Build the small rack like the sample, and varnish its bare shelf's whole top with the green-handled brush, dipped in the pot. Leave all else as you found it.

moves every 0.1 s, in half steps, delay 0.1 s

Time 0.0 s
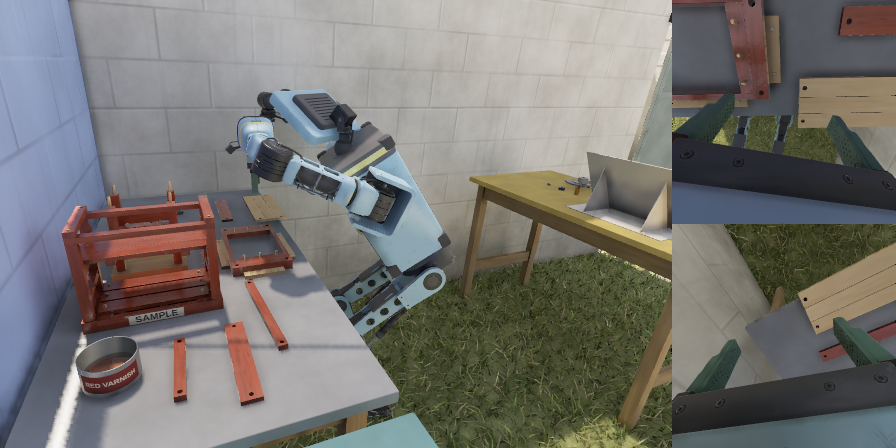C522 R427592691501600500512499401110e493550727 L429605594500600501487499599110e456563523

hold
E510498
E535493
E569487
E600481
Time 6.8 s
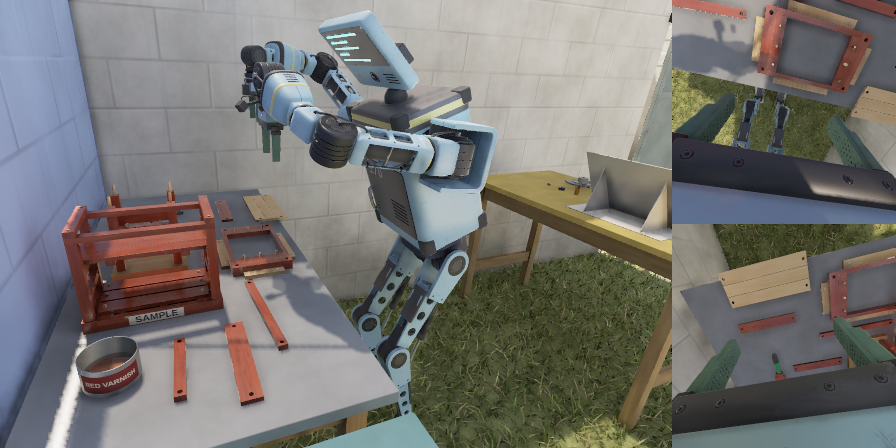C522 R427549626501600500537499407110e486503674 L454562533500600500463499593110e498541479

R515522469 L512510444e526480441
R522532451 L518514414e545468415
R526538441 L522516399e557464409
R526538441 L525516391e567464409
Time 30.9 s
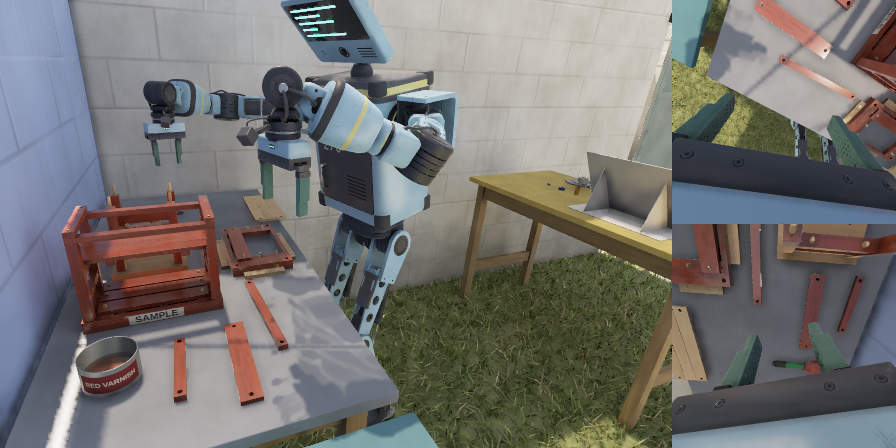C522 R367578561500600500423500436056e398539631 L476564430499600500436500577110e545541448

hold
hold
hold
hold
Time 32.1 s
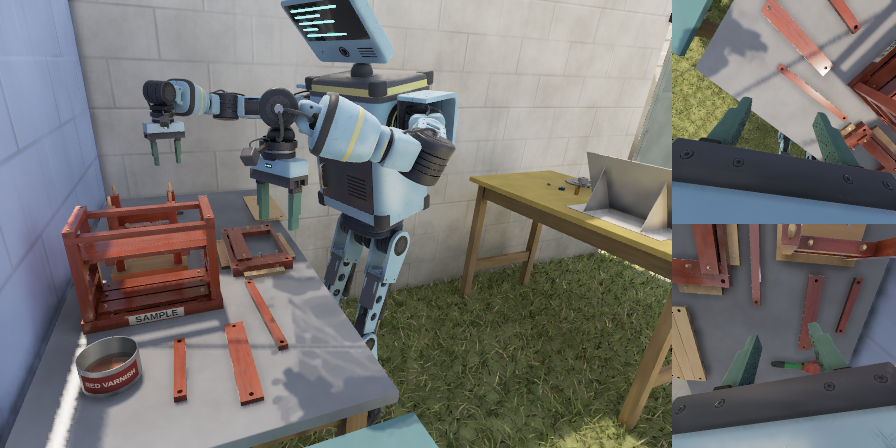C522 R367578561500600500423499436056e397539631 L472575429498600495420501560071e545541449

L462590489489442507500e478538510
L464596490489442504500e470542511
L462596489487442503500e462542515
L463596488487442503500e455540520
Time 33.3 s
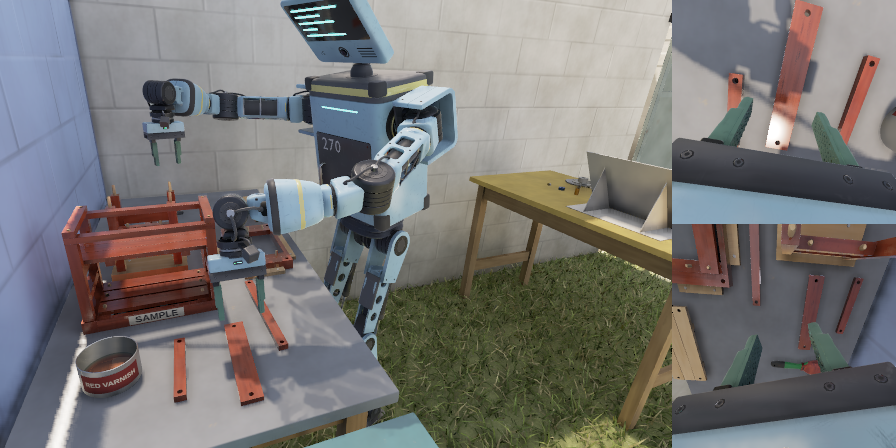C522 R367577561499600500423499436056e397539631 L454623423509597476407500463071e521562462

hold
hold
L493524496
L488550495
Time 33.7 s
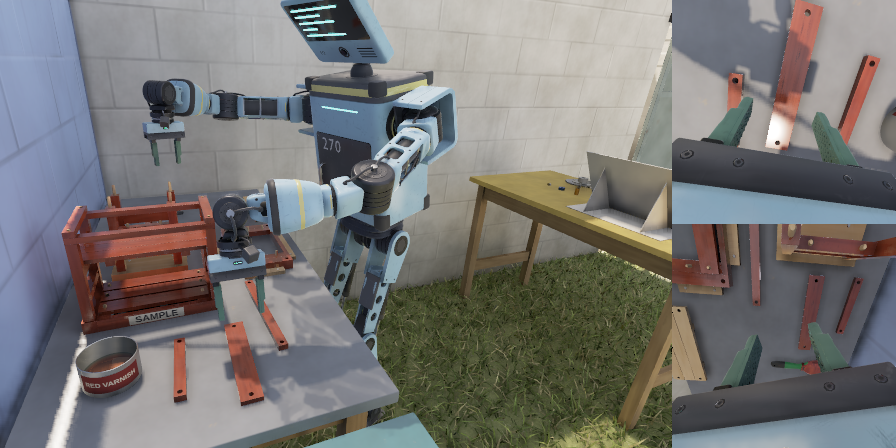C522 R367578561500600500423499436056e397539631 L453623423510597476407500463071e521562462

L490566497
L493564496
L496556499
L498542499
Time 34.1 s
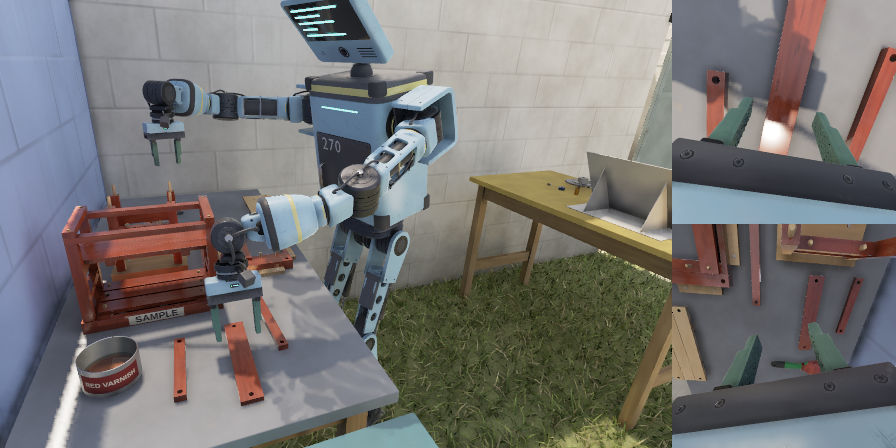C522 R367578561500600500423499436056e397539631 L451637422510597476407500463071e514566468

L500524500
hold
hold
hold
hold
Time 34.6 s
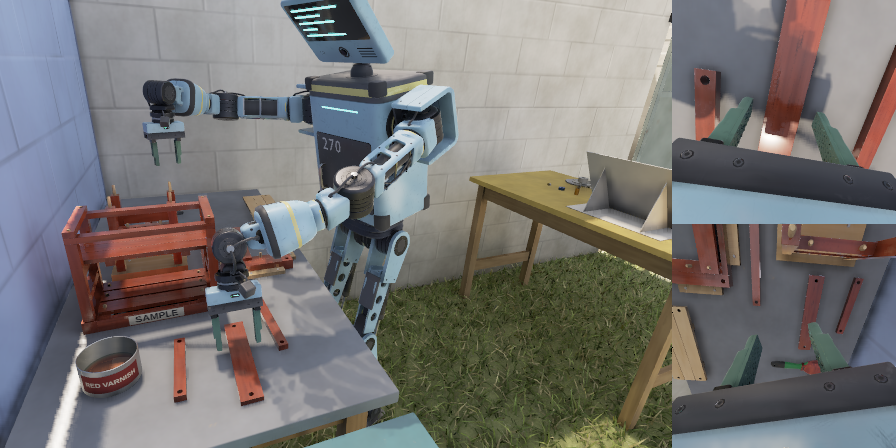C522 R367577561499600500423499436056e397539631 L451641422510597476407500463071e512568471

L500504500
L500510500
L500512500
L500510500
L500510500
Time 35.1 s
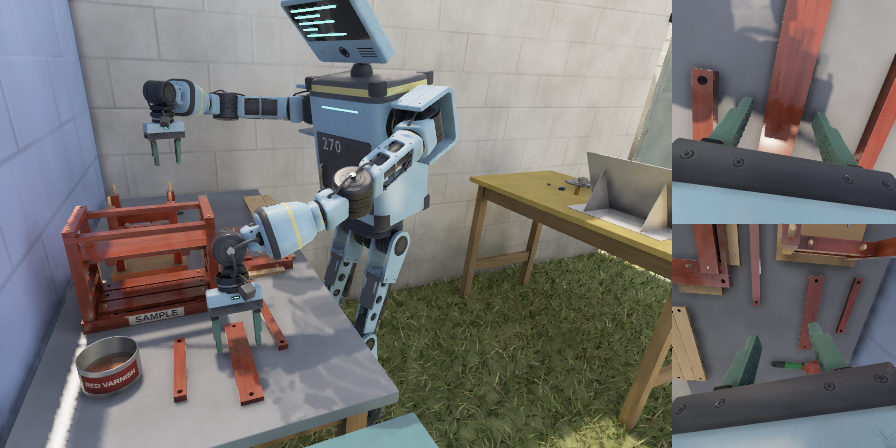C522 R367578561500600500423499436056e397539631 L451643422510597476407500463071e511569472

L500512500
L500510500
L500510500
L500500500
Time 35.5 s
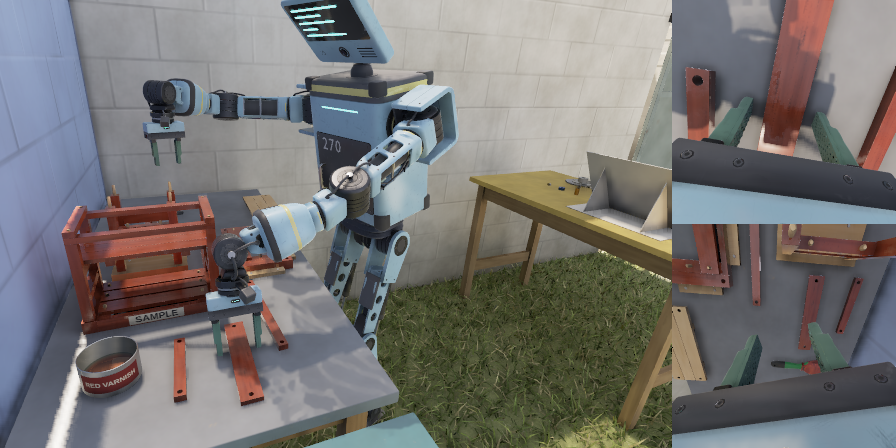C522 R367577561499600499423499436056e397539631 L451645422509597476407500463071e509569473

hold
hold
hold
hold
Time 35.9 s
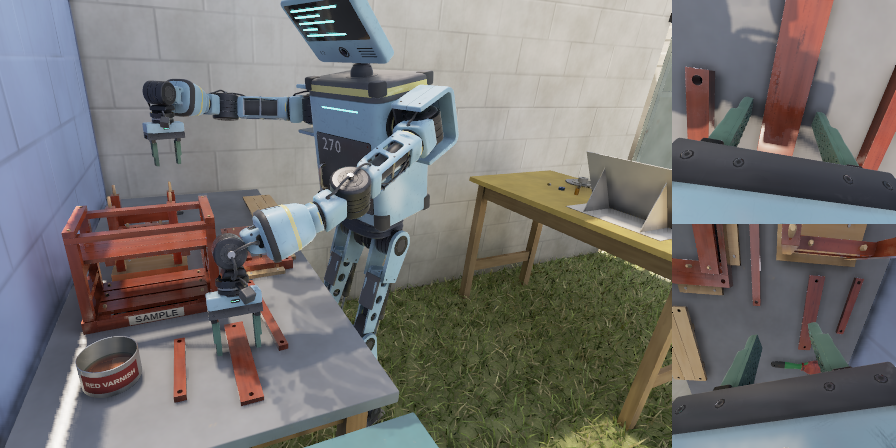C522 R367578561500600500423499436056e397539631 L451645422509597476407500463071e510569473

hold
L500498500
L500498500500500500460
L500498500500500500460
L500500500500500500460
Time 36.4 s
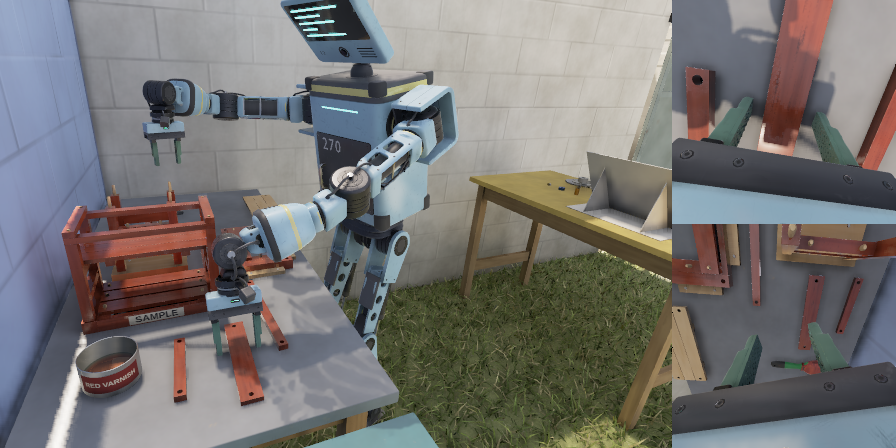C522 R367577561500600500423499436056e397539631 L451644422509597476407500463067e510569473

L500500500500500500460
L500500500500500500490
L500500500500500500490
L500500500500500500490
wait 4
L500472500
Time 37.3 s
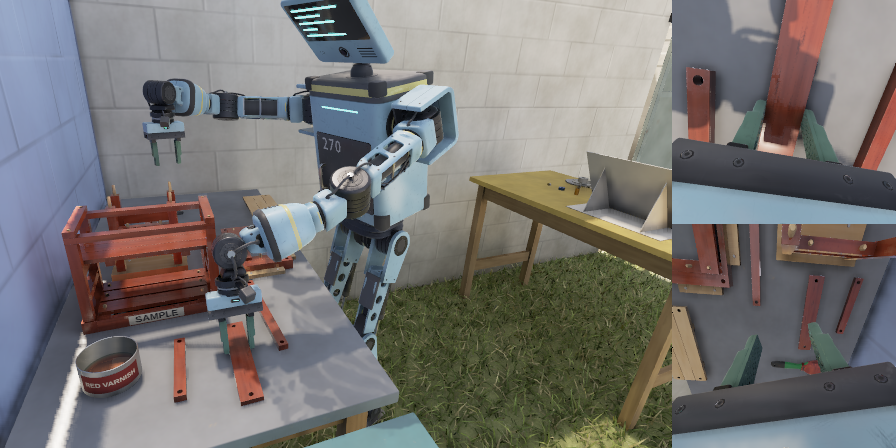C522 R367577561500600500423499436056e397539631 L451644422510597476407500463042e510569473

L502440501
L502412504499504502500
L501398511500508500500
L500390516501512498500
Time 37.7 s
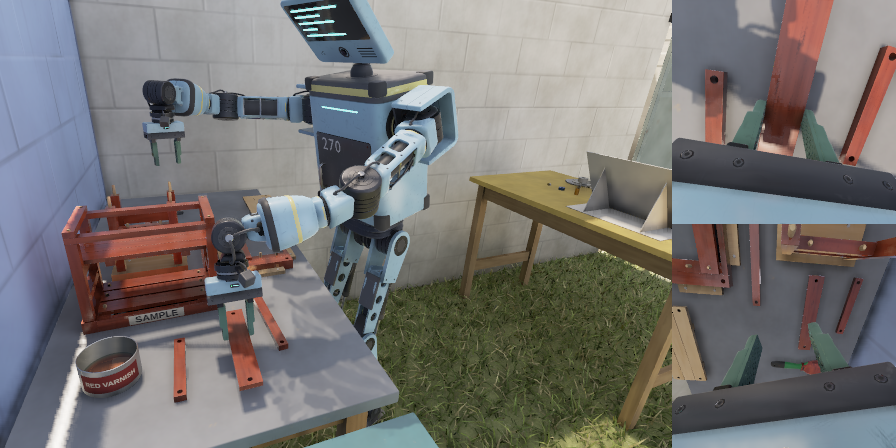C522 R367577561500600499423499436056e397539631 L451633423509597475407499464042e516567466

L498390522501516498500e527456468
L497394534500526500500e530458470
L499400548500536500500e530464473
L499408564501548498500
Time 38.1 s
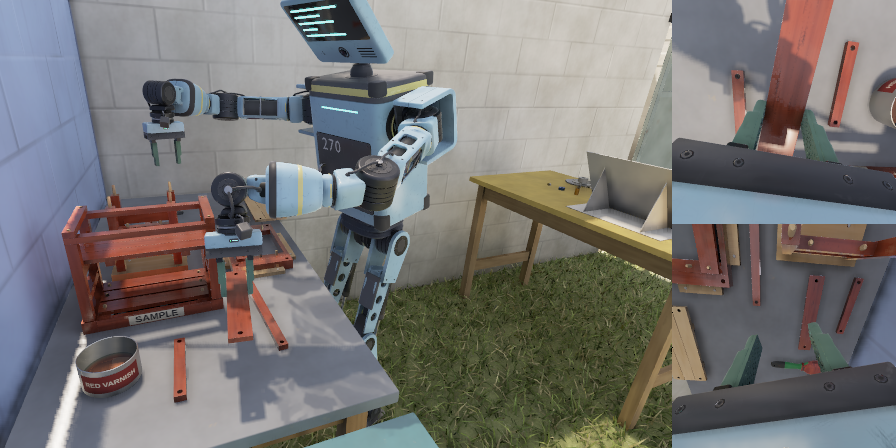C522 R367578561500600500423499436056e397539631 L451610428505596474403499477042e523558459

L498420580501560498500
L496426588501566498500
L497430591501568498500
L496436596501570498500
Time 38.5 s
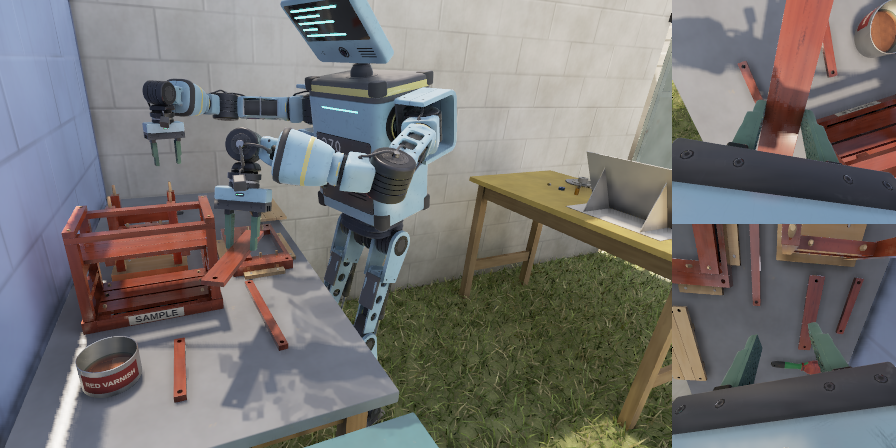C522 R367578561500600500423499436056e397539631 L451593441496596474401499513042e529553455

L496440596501572498500e501474496
L494450597500572500500e497476497
L496462598502572501500
L497480600503572500500
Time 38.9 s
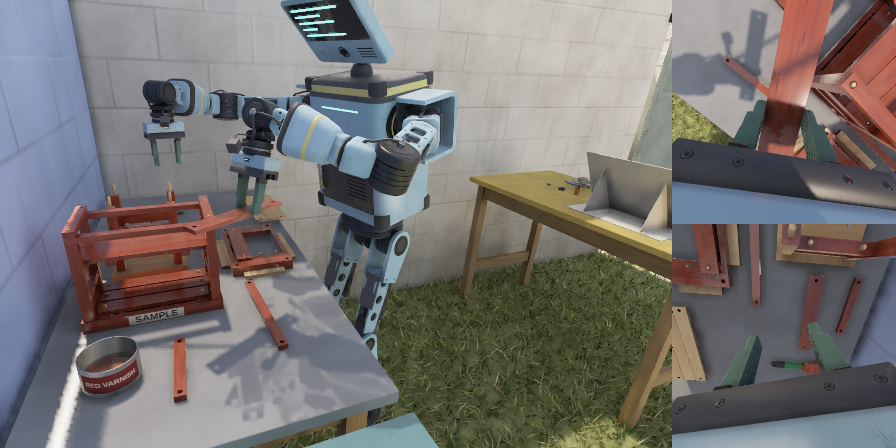C522 R367577561500600499423499436056e397539631 L450578464483596479425501566042e530548454

L497494600501572498500
L497502600501572498500
L499506598501572498500
L500514599500572500500
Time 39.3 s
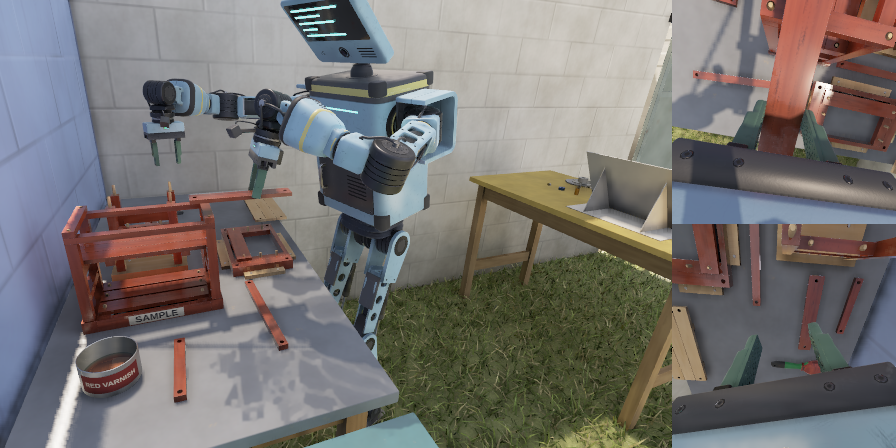C522 R367578561500600500423499436056e397539631 L450576486475597492470501595042e527548455

L501528598500570500500
L501548595502568501500
L502568591503564500500
L503580581501558498500e481538523
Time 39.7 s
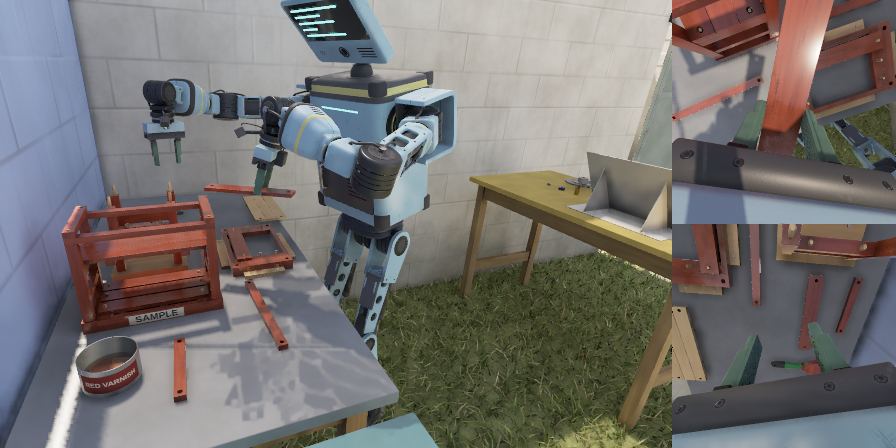C522 R367577561499600500423499436056e397539631 L450582507475597505523501597042e522553459

L504584576500556500500
L502586575500554500500
L504590574500554500500
L503586571502554501500
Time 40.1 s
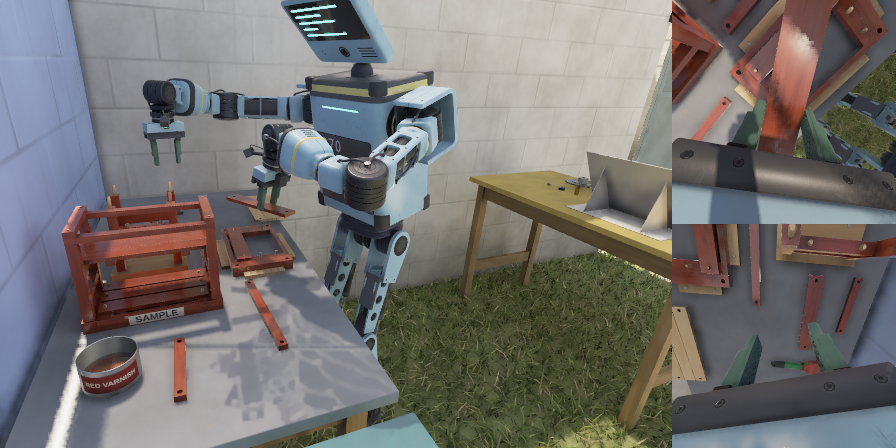C522 R367578561500600500423499436056e397539631 L451600525480597516562500579042e517562465

L505586572502552501500
L503586568500550500500
L504582561500544500500
L503564537500528500500
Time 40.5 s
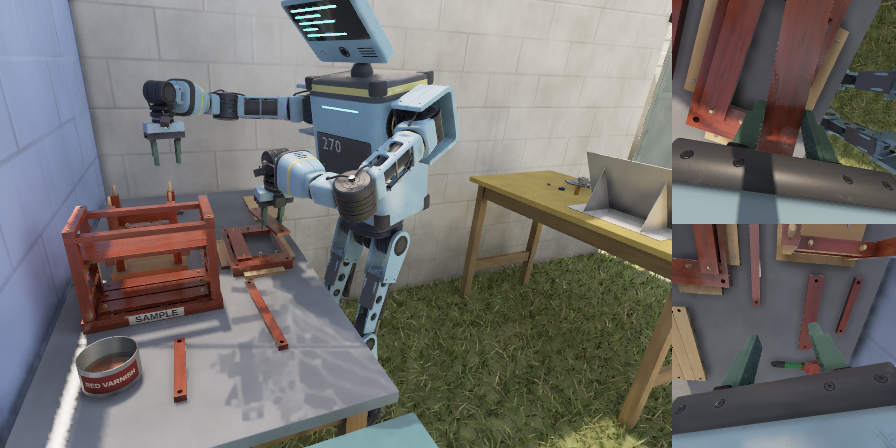C522 R367577561499600500423499436056e397539631 L451620540488597522587500549042e512572473

L501546514
L499526502502502501500
hold
hold
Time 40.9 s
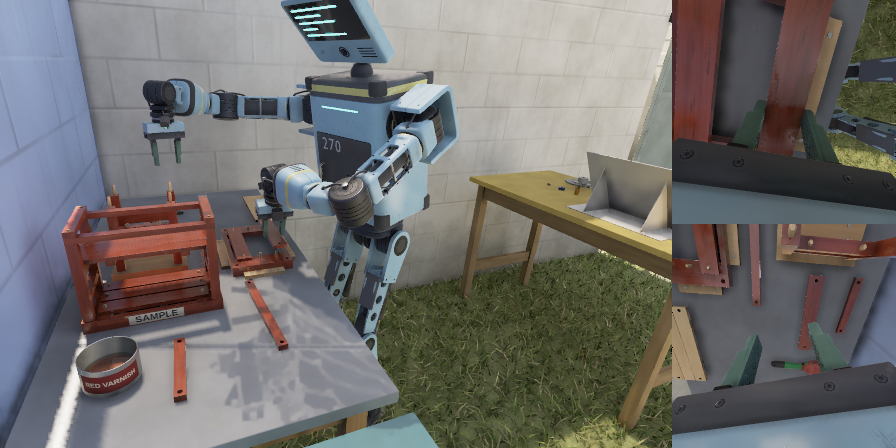C522 R367577561499600500423499436056e397539631 L452631545491597524593500537042e511577477

hold
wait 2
L497500497
L494500495
L491500495
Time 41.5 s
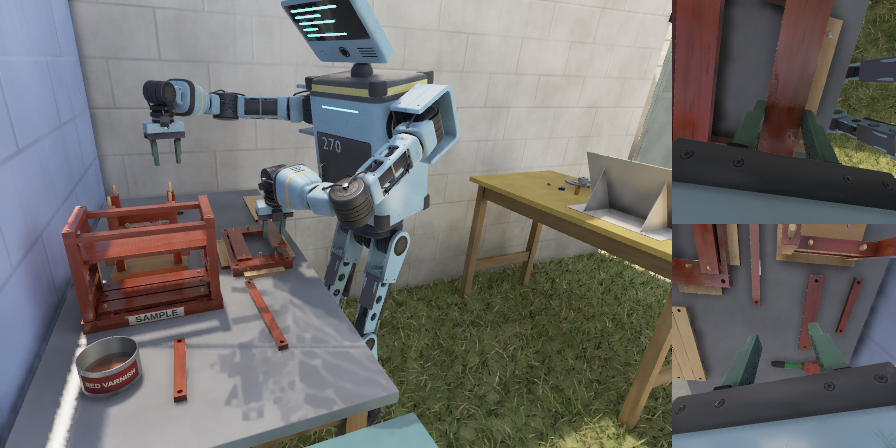C522 R367578561500600500423499436056e397539631 L451631545490597524593500537042e511577477

L491500495
L494504495
L495508496
L498510499
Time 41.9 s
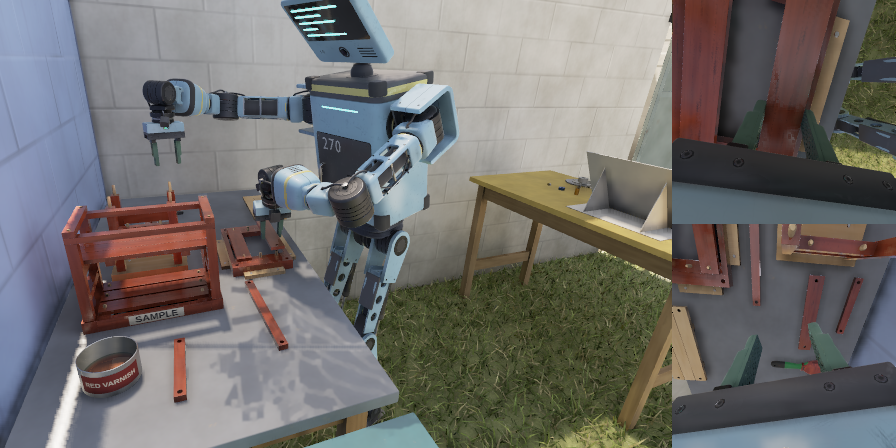C522 R367578561500600500423499436056e397539631 L450631544490597524593500537042e511577477

L500510500
L500510500
L500512500
L500510500
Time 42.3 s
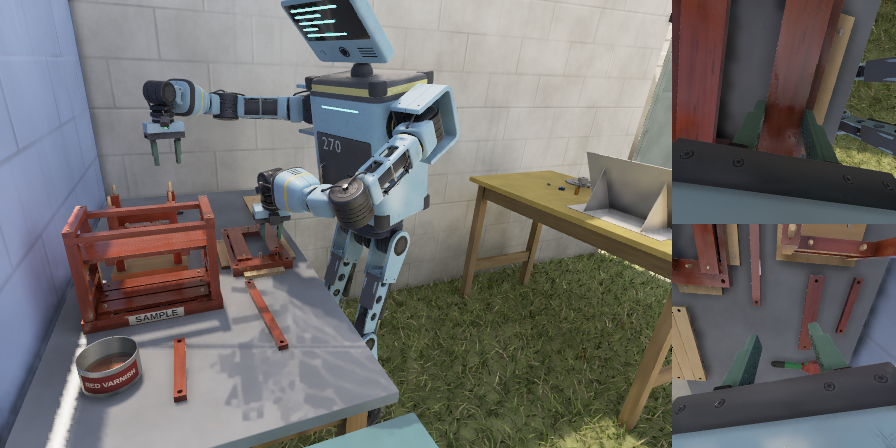C522 R367578561500600500423499436056e397539631 L449633543490597524593500537042e511578478

L500510500
L500510500
L500512500
L500510500
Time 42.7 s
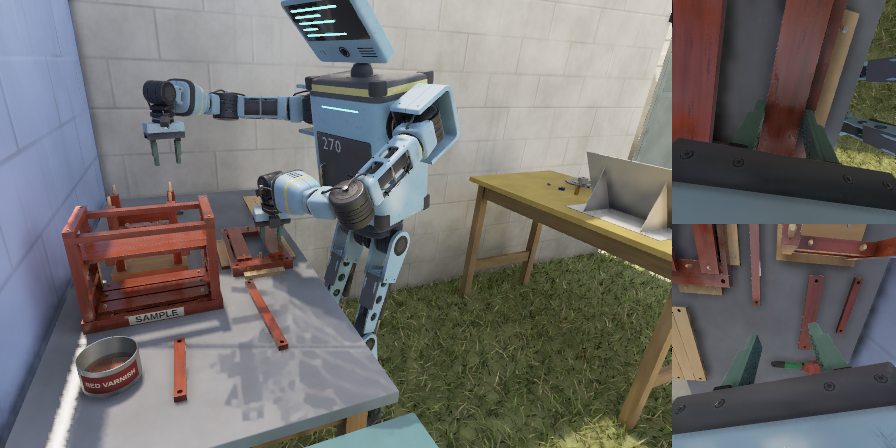C522 R367577561500600500423499436056e397539631 L449636543491597524593500537042e511579478

L500510500
L500512500
L500500500
hold
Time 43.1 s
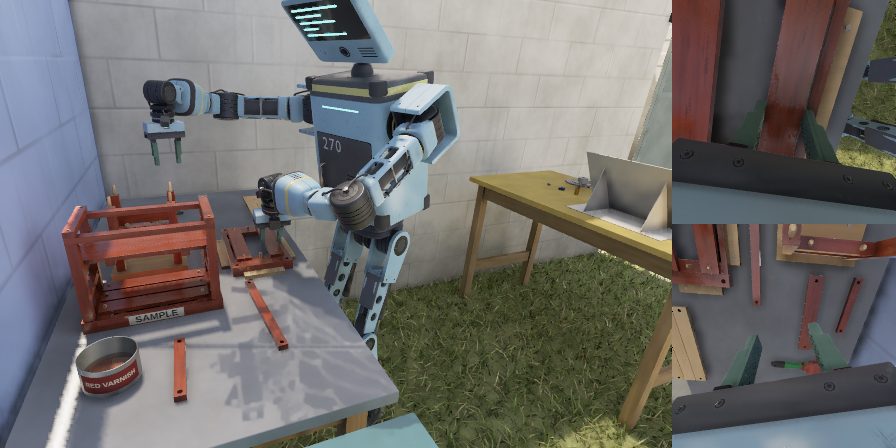C522 R367577561499600499423499436056e397539631 L449637543490597524593501537042e512579478

hold
hold
hold
hold
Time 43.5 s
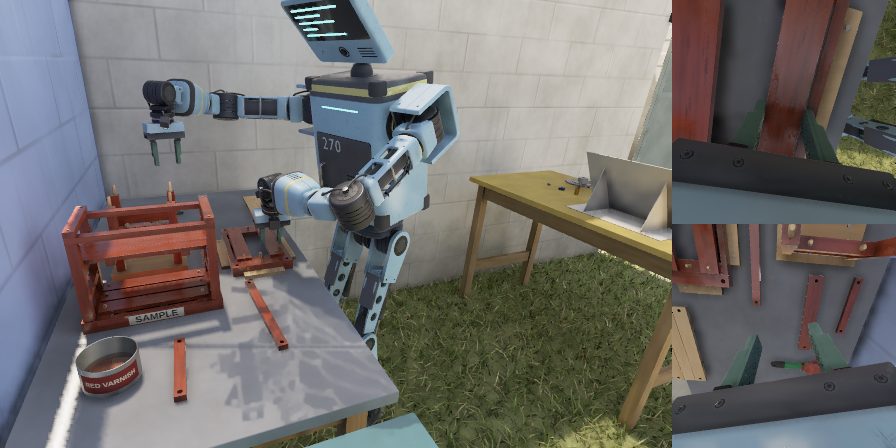C522 R367578561500600500423499436056e397539631 L449637543490597524593500537042e512579478

L500500500500500500514
hold
hold
hold
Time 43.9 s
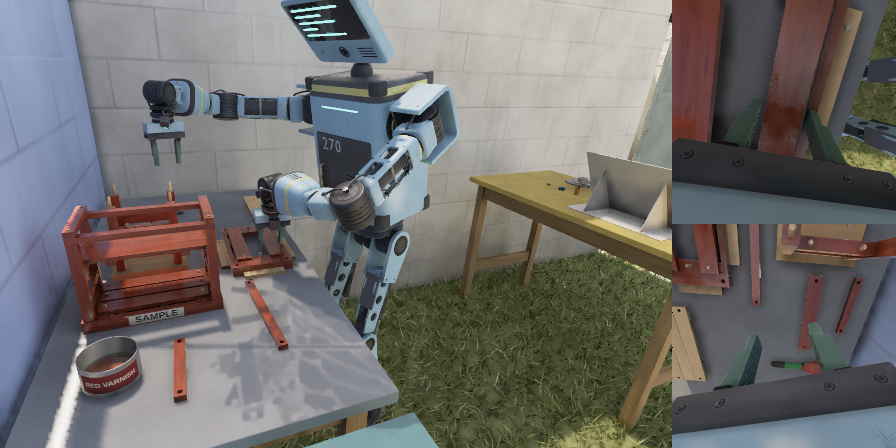C522 R367577561500600500423499436056e397539631 L449637543490597524593500537056e512579478

hold
hold
L501472498
L502444491498500499500
L508434462496500499500
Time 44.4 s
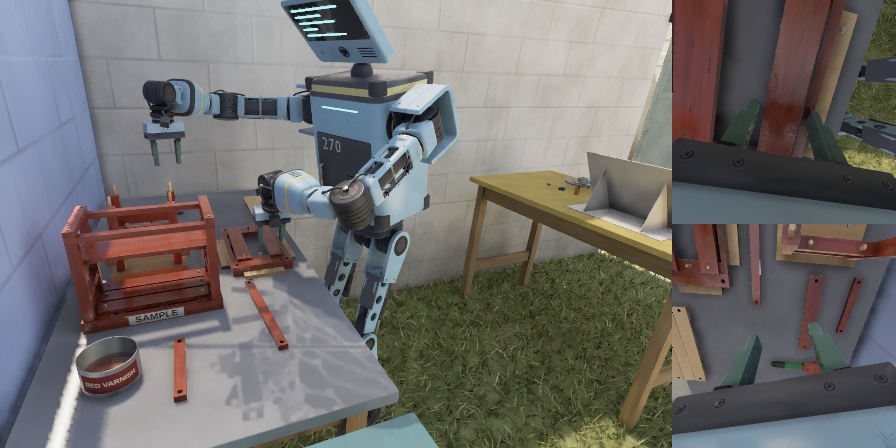C522 R367578561500600500423499436056e397539631 L450635543490597524593500537056e512578478

L517438430496500499500
L520446407494500498500
L522454399494500498500
L524456397495500496500
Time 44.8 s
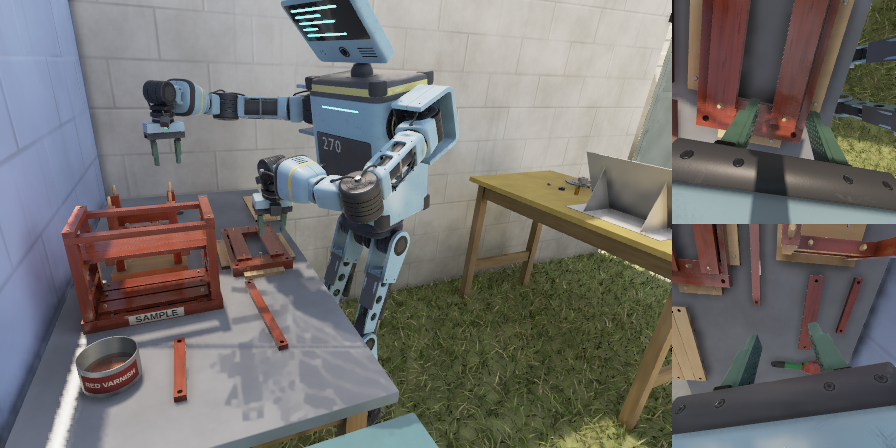C522 R367577561500600499423499436056e397539631 L453620527491598520593501537056e516570469

L524456397494500495500
L524456397493500496500
L524454397493500496500
L524456397493500496500e548456467
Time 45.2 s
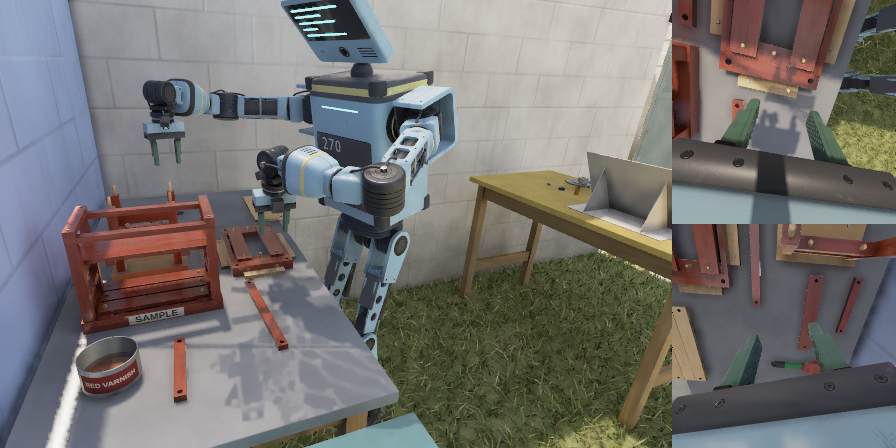C522 R367578561500600499423499436056e397539631 L458610505493599516593500537056e527562459

L522456399494500498500
L522456399494500498500
L524456397493500496500
L524456397493500496500
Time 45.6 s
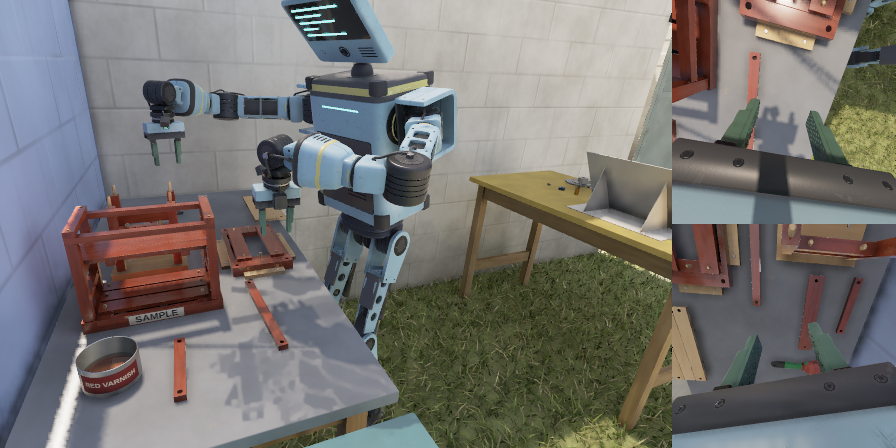C522 R367578561500600500423499436056e397539631 L463600483495599511593500537056e538554452

L523454394493500496500
L524456397494500498500
L524454397494500498500
L522456399493500496500e519466493
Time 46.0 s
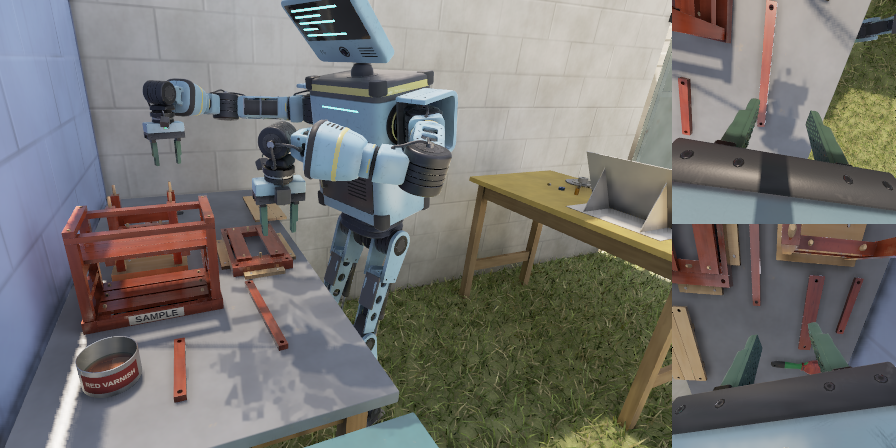C522 R367578561500600499423499436056e397539631 L469590460497600507593500537056e546547449

L522456399493500496500
L523456401493500496500
L520460407493500499500
L516468428494500498500
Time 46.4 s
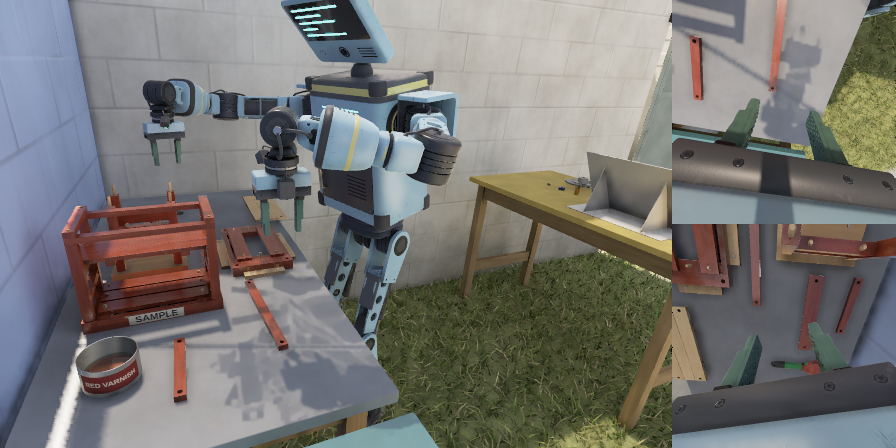C522 R367577561500600500423499436056e397539631 L474581438500600502593500537056e549541448

L511480452
L504490477497500500500
hold
L500500500
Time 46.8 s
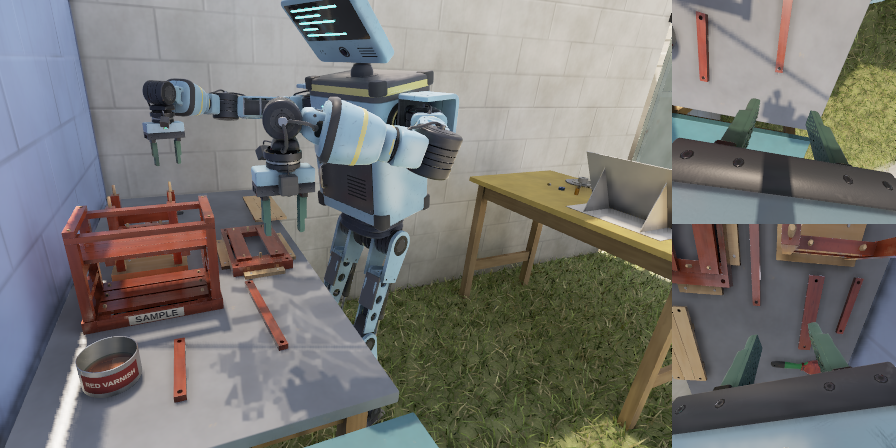C522 R367578561500600500423499436056e397539631 L476577429500600500593500537056e549538448

hold
B500500501
B498499507
B494497518
B489495531
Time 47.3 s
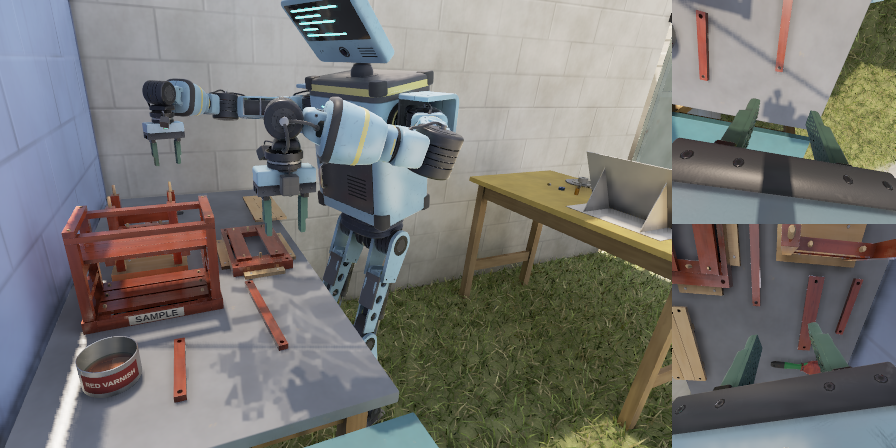C522 R367578560500600500423499436056e397539630 L477577429500600500593500538056e550538449

B485493544
B481491554
B478489563
B477487569
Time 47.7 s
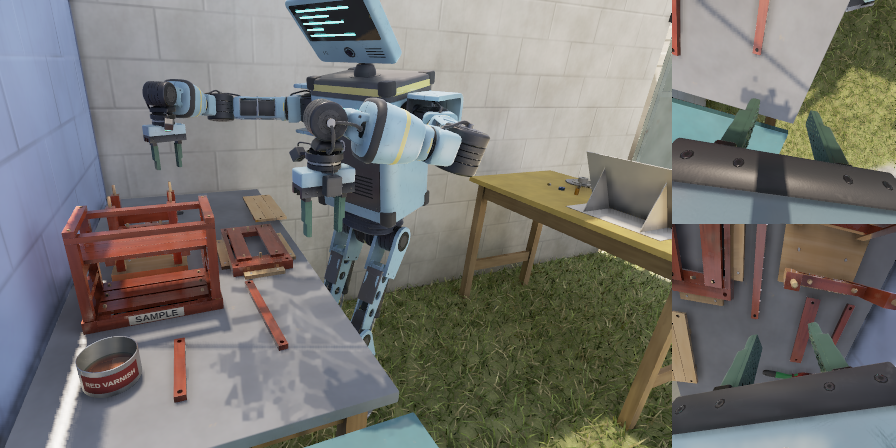C522 R374577547500600500432499427056e394539620 L499577431500600500587500549056e569538459

B476486574
B475486575
B475487574
B477488572
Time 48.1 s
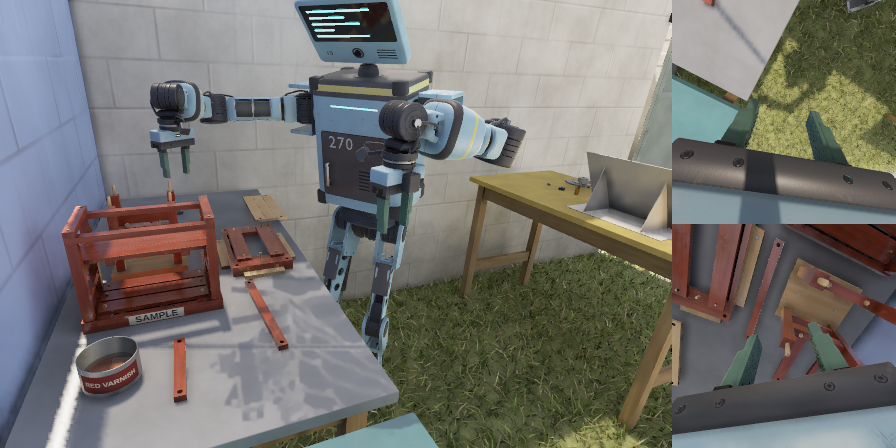C522 R388577527500600500449499414056e393539603 L536577441500600500575500566056e598538483

B479489565
B481490557
B484492547
B488494537
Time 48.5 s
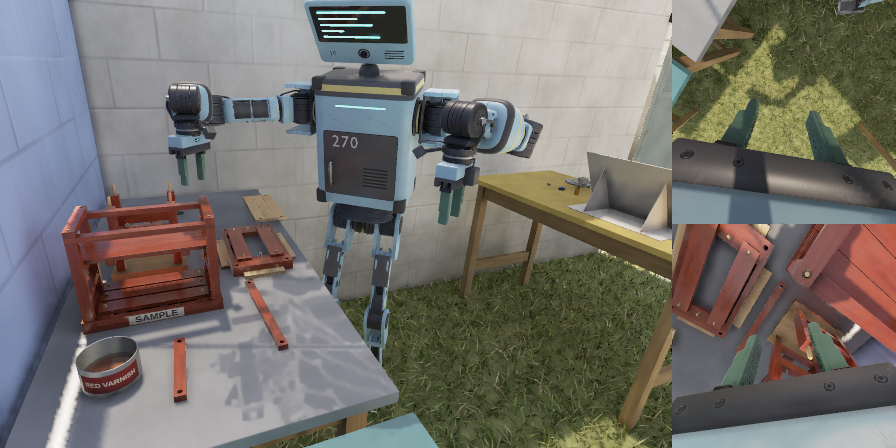C522 R406577511500600499468499405056e395539586 L567577456500600499560501580056e620538510

B492496525
B496498512
hold
hold
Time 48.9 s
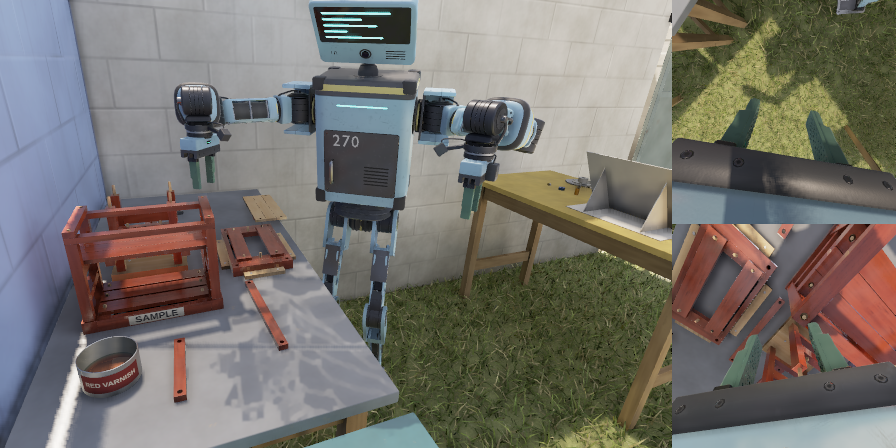C522 R414577506500600499476499403056e396539580 L579577464500600499553501585056e627538523

hold
hold
hold
R481496517500506502500
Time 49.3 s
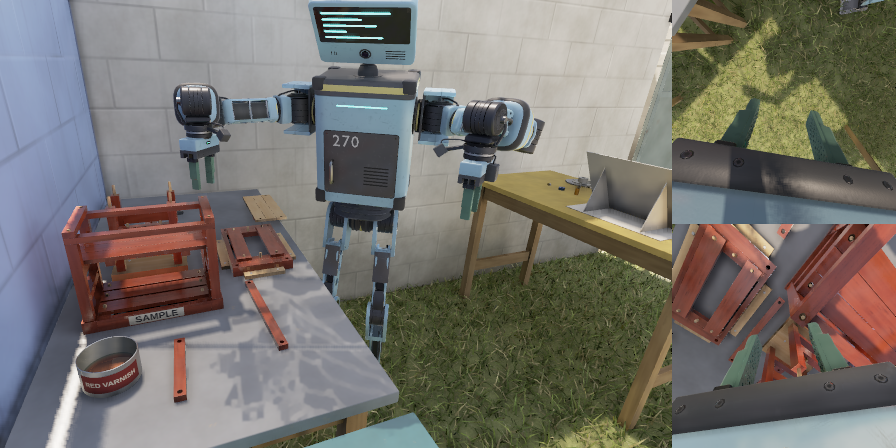C522 R413578506500600499475499403056e396539580 L579577464500600500553500585056e627538522

R459494535503514503515
R435498555503524505500
R420504569504528507500
R415504574506530507500
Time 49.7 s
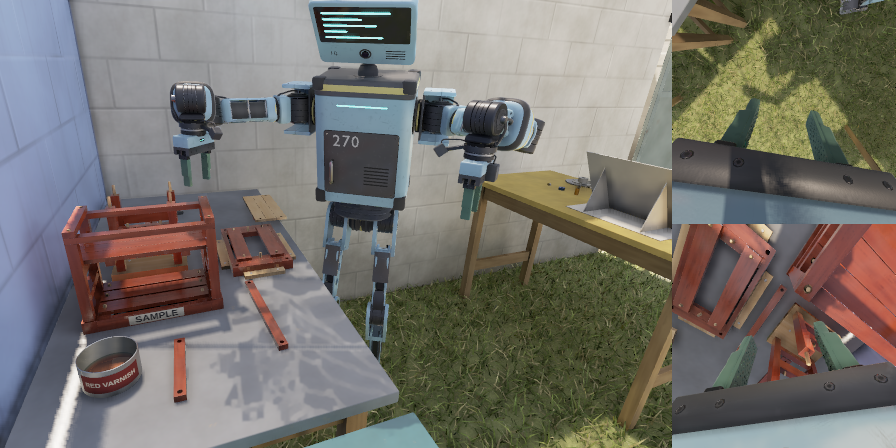C522 R408577511498600501469500405069e392539586 L579577464500600500553500585056e627538522

R413504575506532507500
R413504575506532507500
R414506577506532509500e479492567
R414510577506532509500
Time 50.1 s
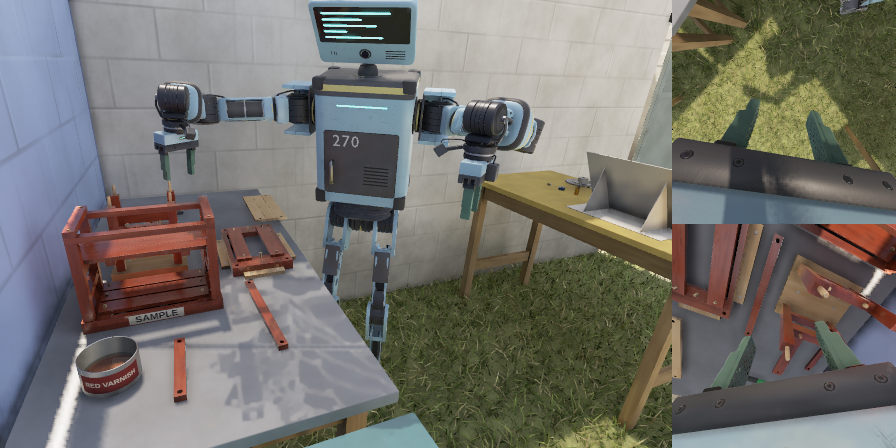C522 R387578529493600506445501417071e386539601 L579577464500600500553500585056e627538522

R415514574504530507500
R417526574506530507500
R421536571506530507500
R426548568505528505500
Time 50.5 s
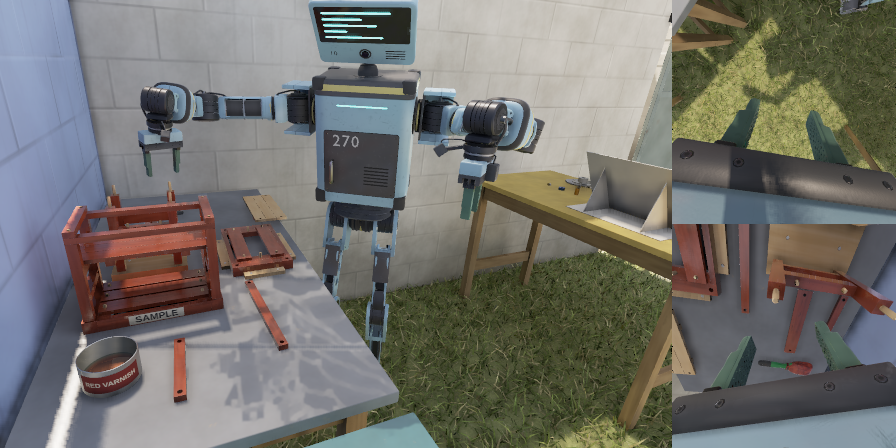C522 R368582545490599512427500432071e383539615 L579577464500600500553500585056e627538522

R427558565507526504500
R431564562507524504500
R433568562505524505500
R436572559505524505500
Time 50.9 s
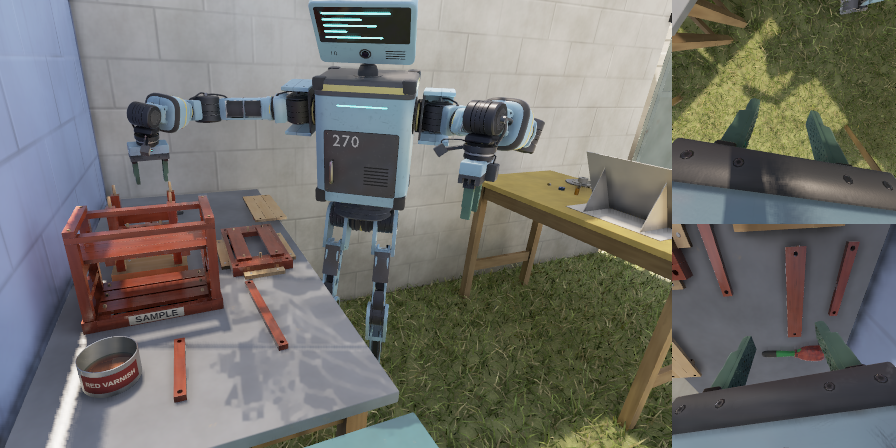C522 R352594559490598519414501448071e382541622 L579577464500600500553500585056e627538522

R443574553505522505500
R460580537505514503500
R480582519502506501500
R493568506
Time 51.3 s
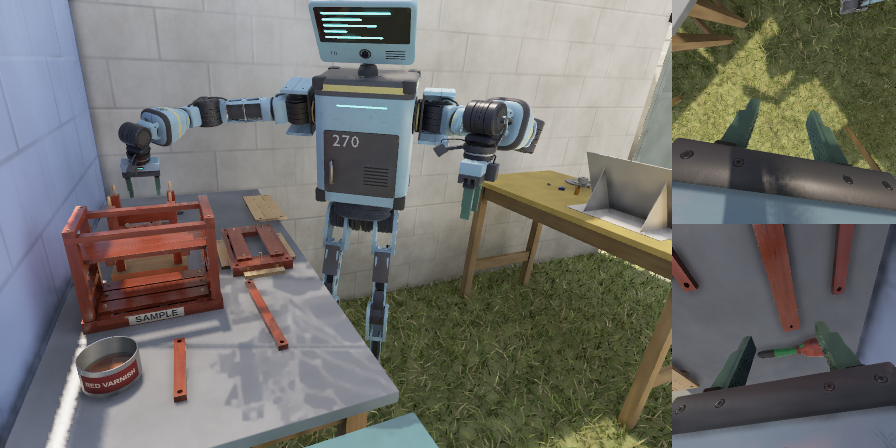C522 R340611570491597524407500462071e382544624 L579577464500600500553500585056e627538522

R498548500e502508489
R500526500
hold
hold
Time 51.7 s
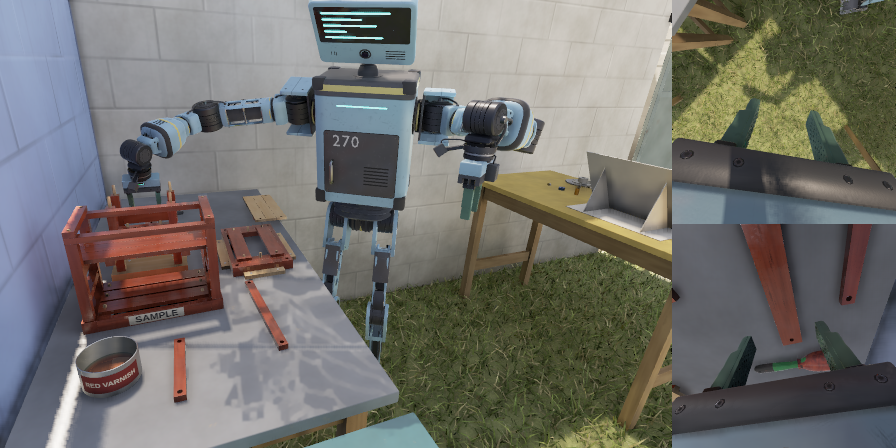C522 R339622571491597524407500463071e383547621 L579577464500600500553500585056e627539522

hold
R507516486
R512534472
R512548474
